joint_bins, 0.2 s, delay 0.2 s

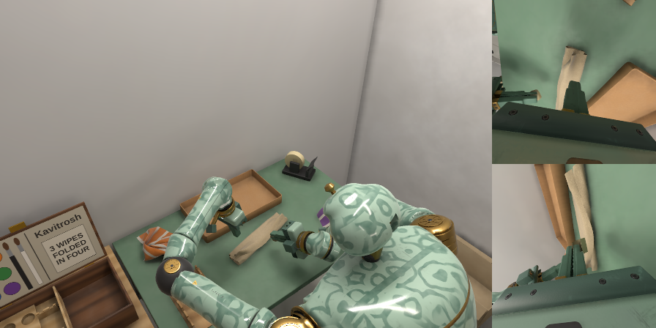R joints 78 26 -91 135 41 -121 36, 494 -28 83, 87 20 -44, -43 -9 -90, 1. L joints 106 26 -87 84 133 -102 14, 566 75 102, -7 -22 -97, 97 23 -12, 0. Torso joints 202. Base. Camera -163 510 1087, 64 -43 -64, -58 -81 -4

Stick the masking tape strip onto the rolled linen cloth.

128 128 128 128 128 128 128 1 126 126 129 125 127 130 126 0 128 128 128 128
